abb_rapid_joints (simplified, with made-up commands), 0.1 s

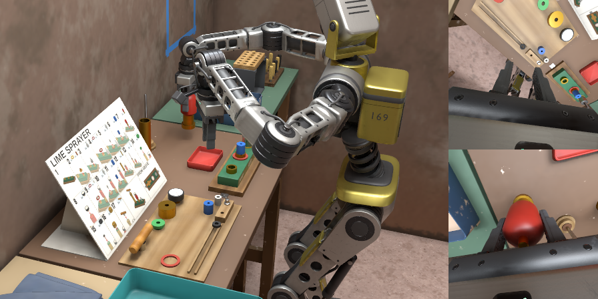R joints 90 24 -96 57 -87 85 -148, 582 -184 131, 0 0 -100, -2 100 0, 55. L joints 112 78 -88 119 106 -108 -104, 336 334 288, 0 0 -100, 53 -85 0, 36. Torso joints 396. Base. Camera -106 1689 1021, 25 -85 -47, -95 -30 4
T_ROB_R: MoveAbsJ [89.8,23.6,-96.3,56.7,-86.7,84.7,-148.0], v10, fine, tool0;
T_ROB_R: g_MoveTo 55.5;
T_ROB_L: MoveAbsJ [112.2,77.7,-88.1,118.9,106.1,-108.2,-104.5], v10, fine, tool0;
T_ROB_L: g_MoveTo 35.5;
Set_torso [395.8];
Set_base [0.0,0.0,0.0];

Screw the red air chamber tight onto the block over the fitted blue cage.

T_ROB_R: MoveAbsJ [92.2,27.2,-95.6,69.5,-86.6,86.5,-148.4], v600, fine, tool0;
T_ROB_R: g_MoveTo 44.0;
T_ROB_L: MoveAbsJ [112.2,77.7,-88.1,119.1,106.1,-108.1,-104.3], v10, fine, tool0;
